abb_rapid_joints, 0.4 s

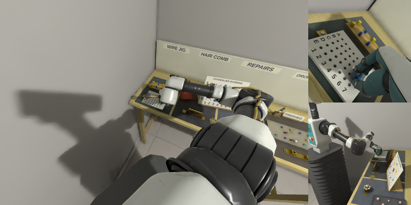R joints -10 73 122 -152 75 -102, 383 -401 881, 8 -5 -100, 75 -66 9, 0, tips 14 39 124, 24 53 126, 6 53 125, -10 43 57, -22 42 51. Torso joints 340. Base. Head -40 49. Camera 68 -55 1436, 47 -42 -77, -64 -76 2
MoveAbsJ [-10.3,72.9,121.5,-152.1,75.3,-102.3], vmax, fine, tool0;
g_MoveTo 0.0;
Set_thumb [14.3,38.8,124.0];
Set_index [24.4,52.9,125.8];
Set_middle [6.4,53.1,124.7];
Set_ring [-9.9,42.8,56.6];
Set_little [-21.9,41.7,51.4];
Set_torso [340.2];
Set_base [0.0,0.0,0.0];
Set_head [-40.2,48.6];

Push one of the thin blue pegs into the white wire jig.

MoveAbsJ [-10.5,71.5,120.7,-152.9,74.9,-103.4], vmax, fine, tool0;
Set_thumb [16.2,48.4,121.0];
Set_index [22.9,47.2,123.8];
Set_middle [6.2,49.2,123.0];
Set_ring [-10.0,42.6,56.9];
Set_little [-21.3,41.3,51.8];
